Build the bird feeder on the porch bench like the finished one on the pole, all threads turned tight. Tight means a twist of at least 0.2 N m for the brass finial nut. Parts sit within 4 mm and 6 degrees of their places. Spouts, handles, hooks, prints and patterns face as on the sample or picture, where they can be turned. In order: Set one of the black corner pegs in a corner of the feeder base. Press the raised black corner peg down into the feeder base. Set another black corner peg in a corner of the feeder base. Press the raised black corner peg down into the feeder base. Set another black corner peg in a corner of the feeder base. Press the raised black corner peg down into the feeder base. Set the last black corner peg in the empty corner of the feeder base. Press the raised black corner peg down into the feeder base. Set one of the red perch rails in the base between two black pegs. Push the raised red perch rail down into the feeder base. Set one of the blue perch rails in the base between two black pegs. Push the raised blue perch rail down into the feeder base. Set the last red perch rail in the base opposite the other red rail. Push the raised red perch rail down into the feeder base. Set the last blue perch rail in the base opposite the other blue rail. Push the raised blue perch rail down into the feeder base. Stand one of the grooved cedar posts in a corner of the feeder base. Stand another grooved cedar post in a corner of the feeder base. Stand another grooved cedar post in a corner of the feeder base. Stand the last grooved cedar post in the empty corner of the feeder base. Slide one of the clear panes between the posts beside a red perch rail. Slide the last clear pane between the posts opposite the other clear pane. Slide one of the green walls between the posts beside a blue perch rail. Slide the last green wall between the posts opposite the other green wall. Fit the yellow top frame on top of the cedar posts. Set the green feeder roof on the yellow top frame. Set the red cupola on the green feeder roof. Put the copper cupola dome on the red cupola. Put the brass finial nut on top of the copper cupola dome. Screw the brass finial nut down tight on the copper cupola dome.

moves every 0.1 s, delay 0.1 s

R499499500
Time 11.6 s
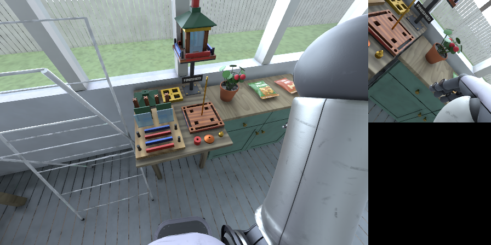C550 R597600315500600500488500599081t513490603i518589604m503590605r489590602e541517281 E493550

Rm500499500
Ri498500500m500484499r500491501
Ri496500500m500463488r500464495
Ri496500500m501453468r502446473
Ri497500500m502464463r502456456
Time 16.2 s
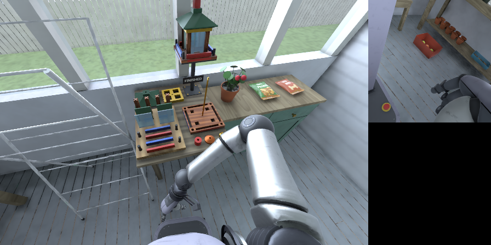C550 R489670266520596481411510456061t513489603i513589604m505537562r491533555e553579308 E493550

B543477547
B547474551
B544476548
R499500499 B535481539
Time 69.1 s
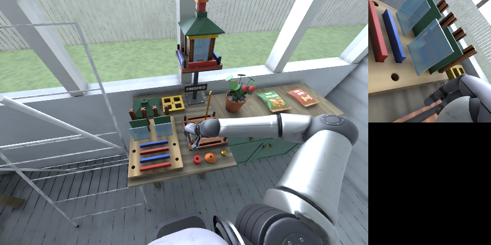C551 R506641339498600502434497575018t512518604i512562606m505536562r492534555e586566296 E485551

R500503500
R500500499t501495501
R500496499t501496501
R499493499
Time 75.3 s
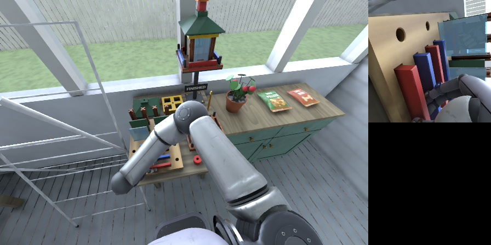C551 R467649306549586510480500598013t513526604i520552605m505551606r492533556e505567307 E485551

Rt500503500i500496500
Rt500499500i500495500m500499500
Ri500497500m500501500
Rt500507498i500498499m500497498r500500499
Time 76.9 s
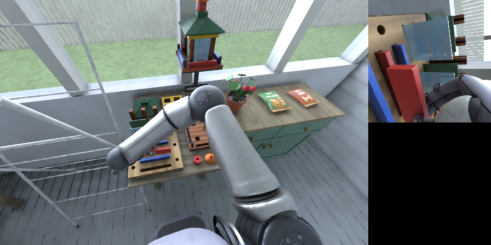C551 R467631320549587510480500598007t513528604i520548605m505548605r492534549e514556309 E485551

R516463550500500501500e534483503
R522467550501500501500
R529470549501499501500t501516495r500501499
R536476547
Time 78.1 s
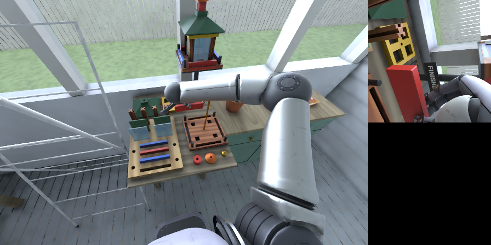C551 R508610367548587512479499598007t513528604i520548605m504548605r492535547e555547308 E485551

R541511534501500500500
R528525529
R516538524
R507551515e492527511
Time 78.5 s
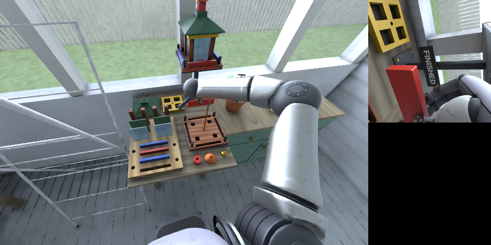C551 R521616379548587512479498598007t513528604i520548605m504548605r492535547e562551307 E485551

R502556509501499501500
R500552504
R499544501
R499532499
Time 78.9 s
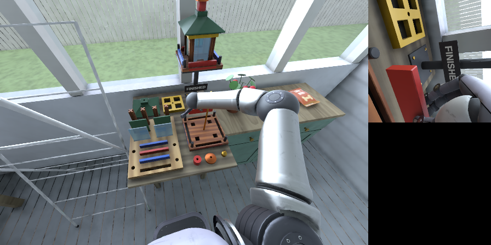C551 R523635383547587513478498598007t513528604i520548605m504548605r492535547e559561310 E485551

R499523498
R499513499
hold
R499500499
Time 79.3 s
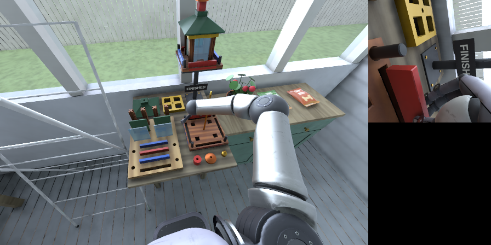C551 R523644383547588513478497597007t513528604i520548605m504548605r492535547e556565312 E485551

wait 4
R499498499
R499497499
hold
hold
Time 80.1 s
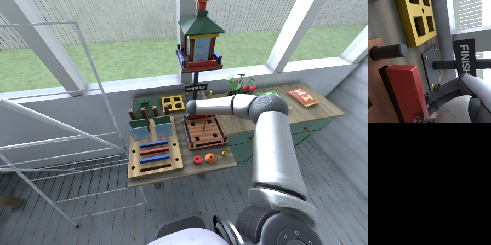C551 R522644383547588513478497597007t513528604i520548605m504548605r492535547e556565312 E485551

hold
hold
R499500499498500499500
R499501499497501498500
R498502499497501497500
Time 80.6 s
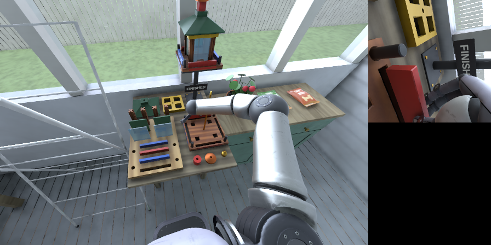C551 R522644383547587512478499597007t513528604i520548605m504548605r492535547e556565312 E485551

R498502499497501497500
R499503499
R500504499
R500505499
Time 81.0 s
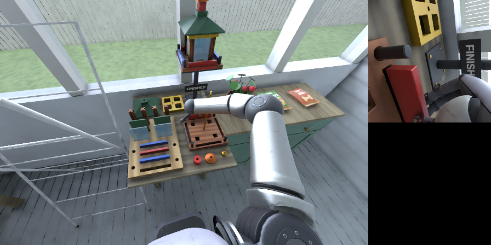C551 R522645383550586508479503598007t513528604i520548605m504548605r492535547e553566312 E485551

R500505498
hold
hold
R500503499499500500500
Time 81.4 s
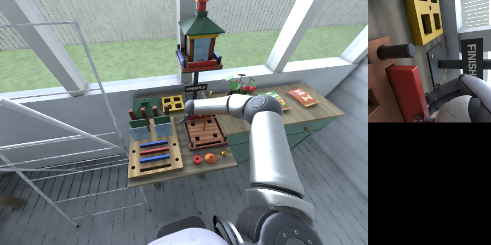C551 R522646383550586508479503598007t512529604i520548605m504548605r492535547e553567313 E485551

R499499500500500500500
R499499499
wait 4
Rt501515495m500493498r500501500
R499500499499500500500t500507498i499496499m500497499
Rt500499500i500501500m500500499r500499500
Rt500498500i500502500m500502499r500499500
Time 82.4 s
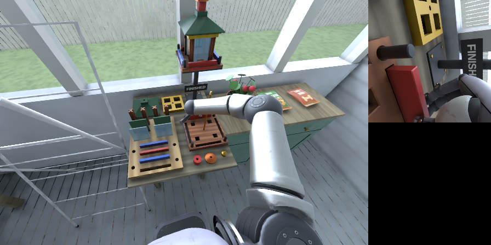C551 R522646383550586508479502598007t512528604i520548605m504548606r492536547e553566313 E485551

Rt500497500i500503500m500503500
R500499499t500497500i500504500m500504500
Rt501495500i500506500m500506500r500499503
Rt501497500r500499504
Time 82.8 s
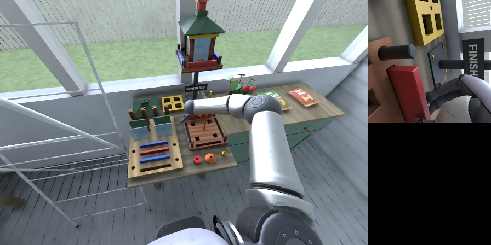C551 R522646383550586508479503598014t512525605i520552605m504551605r492535547e553566313 E485551

Rr500499506
Rm501502500r500499505
Rt500499500i500501500m501502500r500500504
R499494499t500491500i500509500m501510500
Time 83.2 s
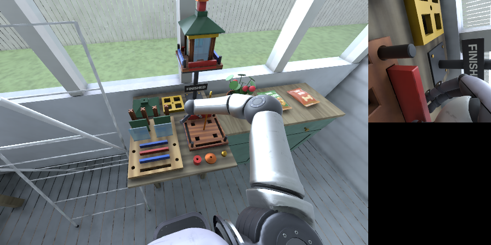C551 R522646383550586508479503598021t513522605i520556605m505556605r492534553e553566313 E485551

R499488499t500488500i500512500m500512500
R500483499501504501500r500500501
R500483499503510502500
R499485500504516504500
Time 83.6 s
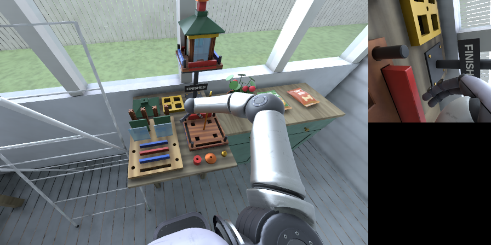C551 R522643383550587507480503598042t513512605i520567605m505567605r492534555e554565312 E485551

R499488500505519505500
R499490501505521505500
R500491500505521505500
R499491500505521506500
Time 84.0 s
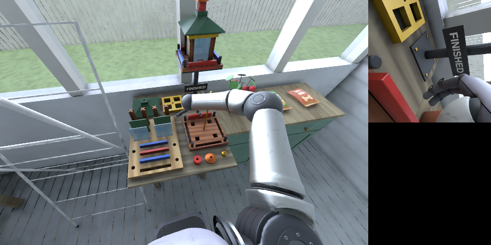C551 R522638383546589502501497600045t512510605i520568605m505569605r492534555e551563313 E485551

R499490500505521506500e492503502
R499490501505521506500e491506503
R499491501505522505500
R498491502505522505500
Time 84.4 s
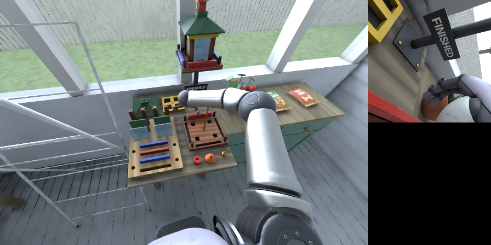C551 R522636383538592496528492596046t513510605i520568605m505569605r492534555e548564313 E485551

R497491502505521505500
R496493502505521505500
R495495501505521506500
R495497498505522506500
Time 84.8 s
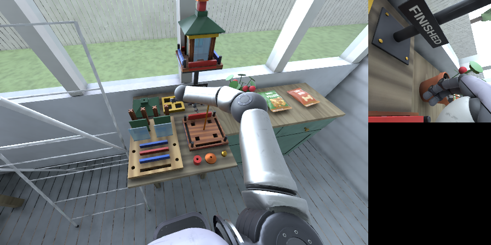C551 R521633384531595492553490584046t513510605i520568605m505569605r492534555e543566314 E485551

R497499495506521506500
R499501493506521505500
R501502492505521505500
R502504493505522505500e495509500
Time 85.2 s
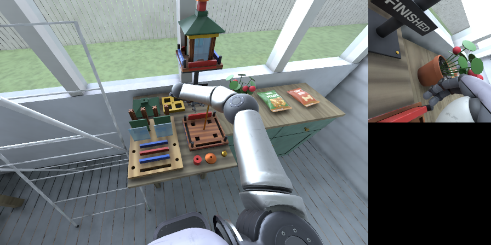C551 R520633383521597492574489566046t513510605i520568605m505569605r492534555e539567315 E485551

R503505495505521506500e496512502
R504506496505521506500
R504506497505521506500
R504506497505521505500
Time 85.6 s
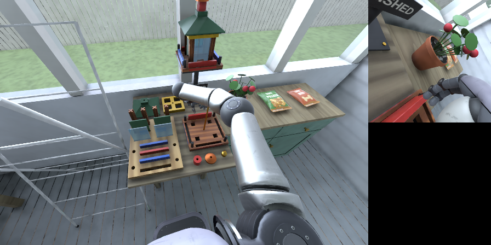C551 R521635382512599493589492544046t513510605i520568605m505569605r492534555e537571315 E485551

R504506498505521505500
R504506499504519505500
R503505499504516504500
R503506499503512503500
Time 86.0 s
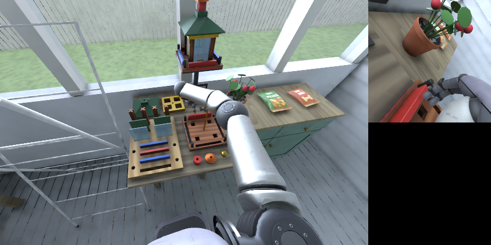C551 R522638381504600497598496519046t513510605i520568605m505569605r492534555e534574315 E485551

R502507499502507502500
R501508499501504501500
R500508499
R499508499500500500500
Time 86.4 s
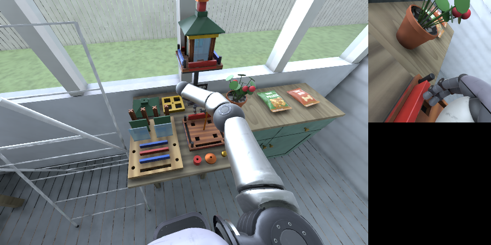C551 R523641382501600499600499508046t513510605i520568605m505569605r492534555e533577315 E485551

R499508499
R500511498
R500513499
R500513499
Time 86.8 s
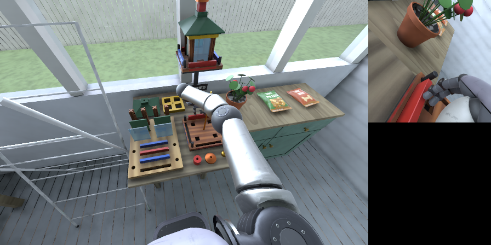C551 R523643382501600500600499507046t513510604i520568605m505569605r492534555e532578315 E485551

R500514498
R499514499i500501500
R499515499498500500500
R499515498
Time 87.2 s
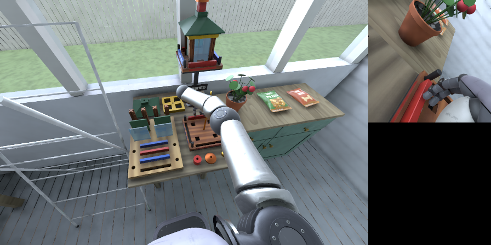C551 R523645382501600500600499507046t513510604i520568605m505569605r492534555e531580315 E485551

hold
hold
R500511499
R500508499499499499500
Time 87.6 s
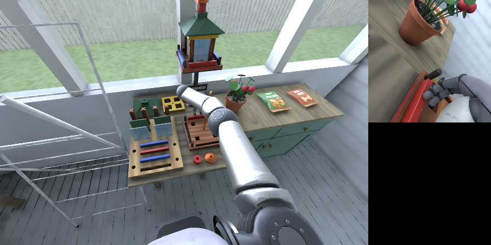C551 R523645383500600500600500507046t513510604i520569605m505569605r492534555e530581316 E485551

R500504499i500500501
R499500498499500500500
R499494498499500500500t499499501
R496488496500499500500
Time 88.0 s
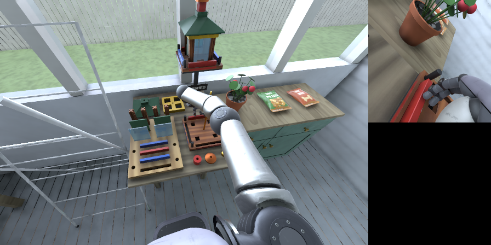C551 R523645382500600500600500507046t513510604i520568605m505569605r492534555e531579315 E485551

R489481489501495500500e519483502
R480479480501490501500t500501500e526479502
R475482475501484502500
R473486473501480502500
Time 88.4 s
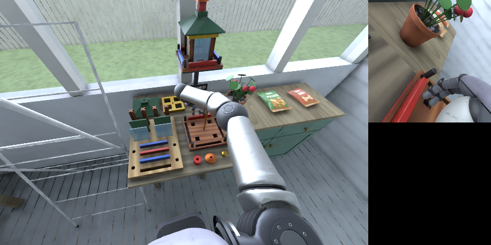C551 R520640378500600500599500513047t512509605i520569606m505569605r492534555e537574315 E485551

R474491473501479502500
R474493472501478502500t500503499i500496499m500496500
R475495471501478502500t500511499i500488499m500489500
R475496471501477502500t500511500i500488500m500488501
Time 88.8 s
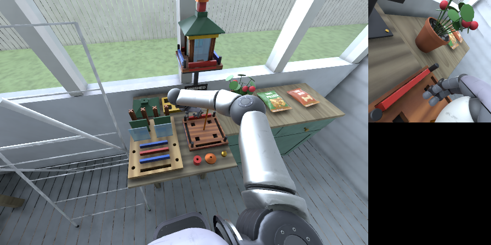C551 R510637369497600501593502537044t512511605i520568606m505568605r492534555e545567314 E485551

R476497471501478503500t500501500i500499500m500500501e513493497
R476498470501478502500t501506499i499498499m500498499r500500499e512496497
R477499469501478502500t500504500i500497500m500496500r500500501
R478499469501478502500t500504500m500494500r500500501
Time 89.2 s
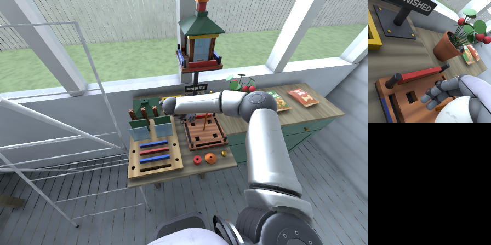C551 R502635359494600502579504561029t512518604i520560605m505561606r492534555e549564313 E485551

R479500468501478503500t500502500
R480501468502478503500t500506499i500497500m500497499r500500499
R480502468502477502500t500501500i500499500m500500499r500500499
R480501468502477502500
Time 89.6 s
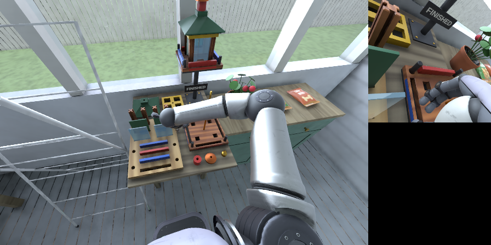C551 R494635348491600501559504581019t513524604i520555605m505555605r492534556e552562312 E485551

R479501468501478502500e505500499
R479502469501478502500m500500501
R478503470501478502500
R477502471501478502500
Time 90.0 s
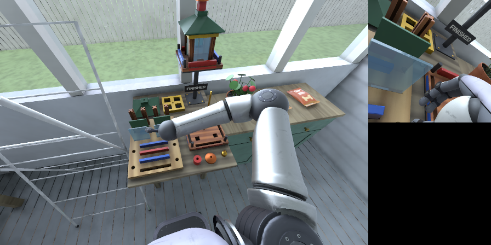C551 R487636337488599501534504594018t512524604i520555605m505555605r492534555e553561312 E485551

R475502471501477503500
R474502472501478503500
R474503474502478502500
R473504475502479502500
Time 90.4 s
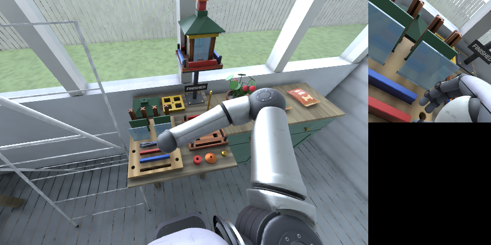C551 R478637327485599498507503600019t512524604i520555605m505555606r492534555e552561312 E485551

R472506476501482502500e485507504
R473507477500486502500e482509504
R479509483500491501500e484509504
R487511489
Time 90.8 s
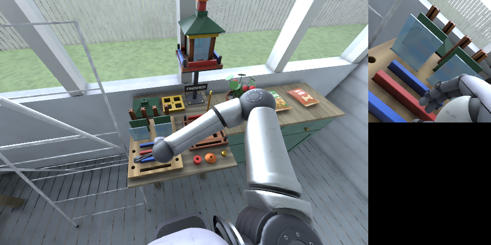C551 R469639319483599496484501599019t512524604i520555605m505555606r492534555e546563314 E485551

R494508495
hold
hold
hold
